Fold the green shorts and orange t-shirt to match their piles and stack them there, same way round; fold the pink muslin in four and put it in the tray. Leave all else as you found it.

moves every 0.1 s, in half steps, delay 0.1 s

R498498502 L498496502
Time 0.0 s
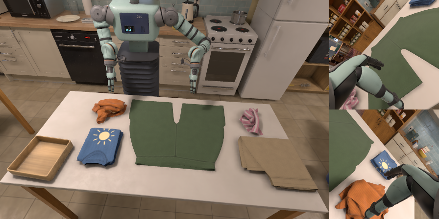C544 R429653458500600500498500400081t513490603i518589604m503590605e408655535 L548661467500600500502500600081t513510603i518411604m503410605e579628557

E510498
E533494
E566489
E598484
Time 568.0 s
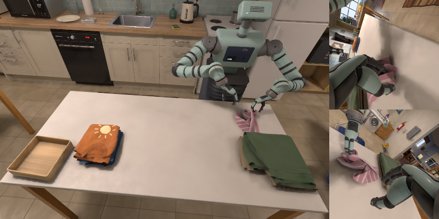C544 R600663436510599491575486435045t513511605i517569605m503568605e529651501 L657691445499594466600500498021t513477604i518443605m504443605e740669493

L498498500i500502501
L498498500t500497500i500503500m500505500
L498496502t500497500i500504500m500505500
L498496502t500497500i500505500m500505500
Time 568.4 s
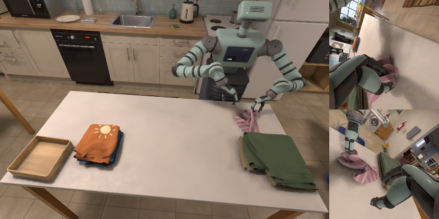C544 R600663436510599491575486435045t513511605i517569605m503568605e529651501 L656691444499594466600500498015t513474604i518446605m504448605e739669493

Lt500497500m500505500
L498498502t500497500i500505500m500505500
L496496502t500497500i500505500m500505500
Lt499497500i500505500m500505500
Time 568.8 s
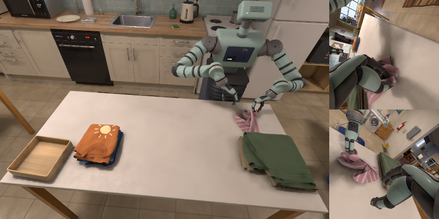C544 R600663436510599491575486435045t513511605i517569605m503568605e529651501 L656691444499594466600500498006t513471604i518451605m504454605e739669492

Lt499497500i500505500m500505500
L500498502t500497501i500506500m500505500
Lt500496500i500506499m500505500
Lt500495500i500506499
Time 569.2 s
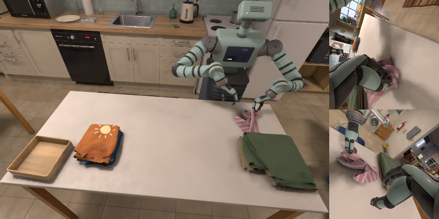C544 R600663436510599491575486435045t513511605i517569605m503568605e529651501 L655691444499594466600500498000t513468605i518457606m504459606e739669492

Lt500493499
Lt501491498i499505498m500504498
Lt502477491i498514494m501508495
L500490502t504466482i496522488m501512492
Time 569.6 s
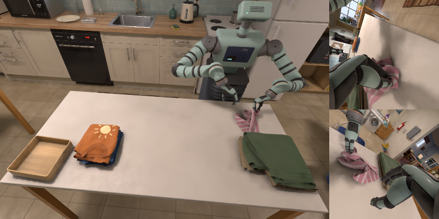C544 R600663436510599491575486435045t513511605i517569605m503568605e529651501 L655691444499594466600500498000t512469606i518458605m503461606e739669492

L498458500t506462478i497525486m502512492
L494426498t506465479
L475414494i497522487
L461420491i497521487e462458451
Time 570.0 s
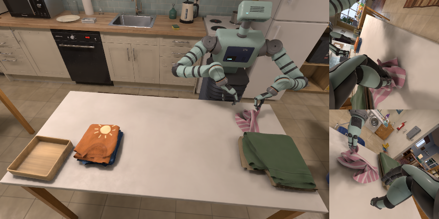C544 R600663436510599491575486435045t513511605i517569605m503568605e529651501 L654680444499594466600500498000t511465605i518461604m503463605e737661486

L471450494
hold
L500496502
hold
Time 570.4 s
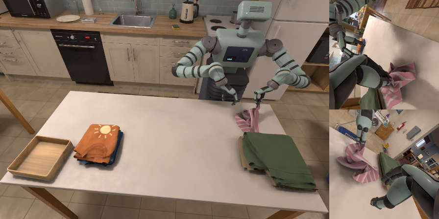C544 R600663436511599491575486435045t513511605i517569605m503568605e529651501 L649672442499594466600500498000t511465604i518461604m503463605e734657482

hold
L498488500
L494476496500500502500
L492466495500502504500
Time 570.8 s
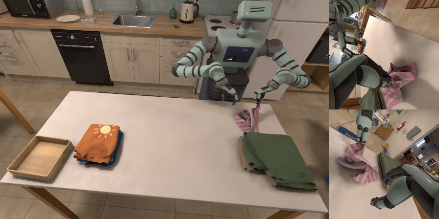C544 R600663436510599491575486435045t513511605i517569605m503568605e529651501 L649671442499594466600501498000t511465604i518461604m503463605e733656481

L490458495500502504500
L487450493498502506500
L485444491498502506500
L487442493500502506500
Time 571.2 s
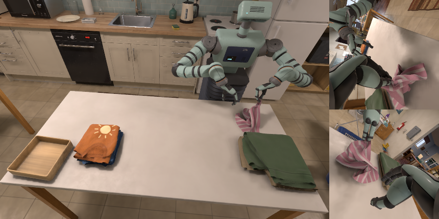C544 R600663436510599491575486435045t513511605i517569605m503568605e529651501 L646662440494594466600505496000t511465604i518461604m503463605e731651477

L487442493500502506500
L489442493501502508500
L489442493499502508500e481480487
L491442493498502506500e481480487
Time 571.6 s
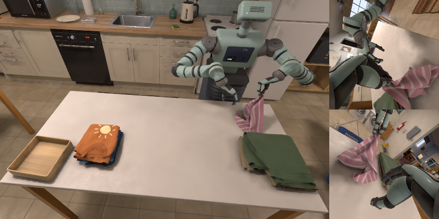C544 R600663436510599491575486435045t513511605i517569605m503568605e529651501 L643649438489594466599510495000t511465604i518461604m503463605e728644474

L494442494498502506500
L496442494499502508500
L496442494499502508500
L496442494501502510500
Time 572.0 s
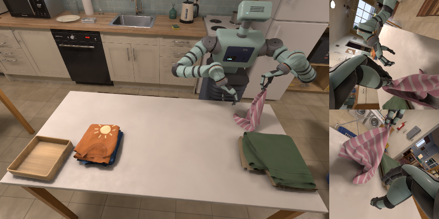C544 R600663436510599491575486435045t513511605i517569605m503568605e529651501 L641637436484593466599515493000t511465605i518462604m503463605e726638472

L496442494501500510500
L498442494499500508500
L498440496499500508500
L498440496499500510500
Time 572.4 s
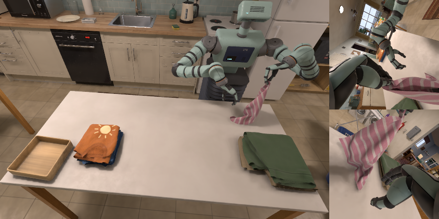C544 R600663436510599491575486435045t513511605i517569605m503568605e529651501 L640625434478592467597521493000t511465605i518462604m503463605e724631470

L498442496499500510500
L498442496499500510500
L498440496499500508500
L498440496499500508500
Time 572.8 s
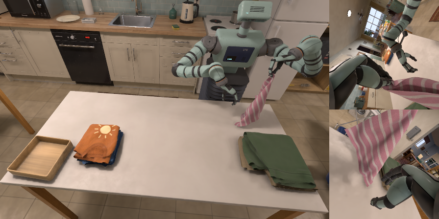C544 R600663436510599491575486435045t513511605i517569605m503568605e529651501 L639612433471590466596528493000t511465605i518462604m503463605e721625469

L498442496499500510500i497520488
L498442498499500510500
L500440498499502510500
L500440498499502508500e478476496
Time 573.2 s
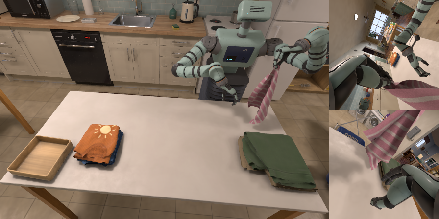C544 R600663436510599491575486435045t513511605i517569605m503568605e529651501 L638600432465587466594534492000t511465605i518462604m503463605e718619469

L500442498499500508500
L500446498499500508500
L502450500499500508500
L502460502499500508500
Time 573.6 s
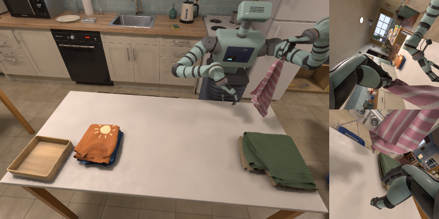C544 R600663436510599491575486435045t513511605i517569605m503568605e529651501 L638588430460585467591540491000t511465605i518463604m503463605e715613468

L502472502
L500484502
L500494502
hold
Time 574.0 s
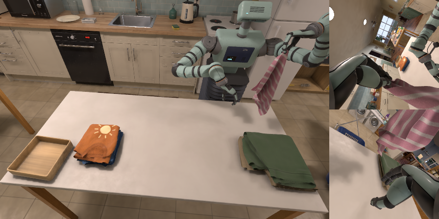C544 R600663436510599491575486435045t513511605i517569605m503568605e529651501 L637583430458584466590542491000t511465605i518463604m503463605e714611468

hold
hold
L502496504500500502500
hold
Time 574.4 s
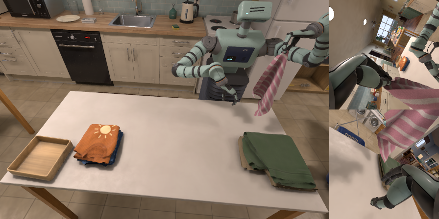C544 R600663436510599491575486435045t513511605i517569605m503568605e529651501 L638583430457584466590542491000t511465605i518463604m503463605e714611468

hold
hold
L500498502
hold
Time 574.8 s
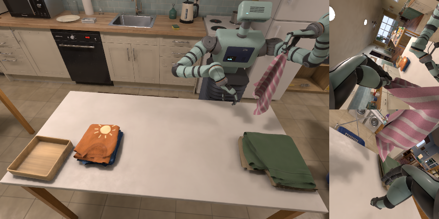C544 R600663436510599491575486435045t513511605i517569605m503568605e529651501 L638583430457584466590543491000t511464604i518462604m503463605e714611468

hold
hold
hold
hold
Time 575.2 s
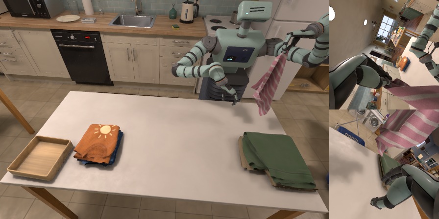C544 R600663436510599491575486435045t513511605i517569605m503568605e529651501 L637583430457584466590543491000t511464604i518462604m503463605e714611468

hold
hold
hold
hold
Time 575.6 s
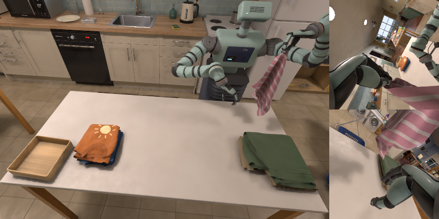C544 R600663436510599491575486435045t513511605i517569605m503568605e529651501 L637583430457584466590543491000t511464604i518462604m503463605e714611468

hold
hold
hold
hold
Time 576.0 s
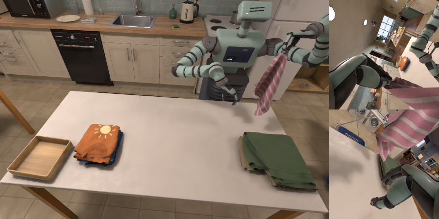C544 R600663436510599491575486435045t513511605i517569605m503568605e529651501 L637583430457584466590543491000t511464604i518462604m503463605e714611468

hold
hold
hold
hold
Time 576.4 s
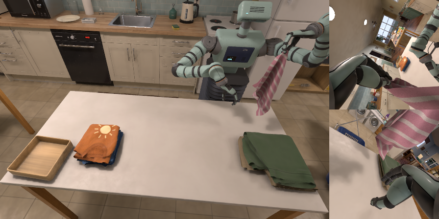C544 R600663436510599491575486435045t513511605i517569605m503568605e529651501 L637583430457584466590543491000t511464604i518462604m503463605e714611468

hold
hold
hold
B500499500
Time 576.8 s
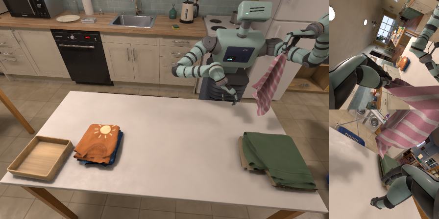C544 R600663436510599491575486435045t513511605i517569605m503568605e529651501 L637583430457584466590543491000t511464604i518462604m503463605e714611468

B500495500
B500487500
B500477499
L488496505500500498500 B499468499
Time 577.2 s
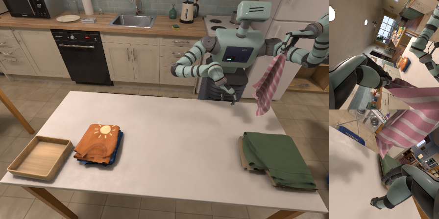C544 R595663436510599491575486435045t513511605i517569605m503568605e523651502 L634583431456583466590543491000t511464604i518462604m503463605e708611469

B499460499
L492496505 B500453499
B500447499
B499442499
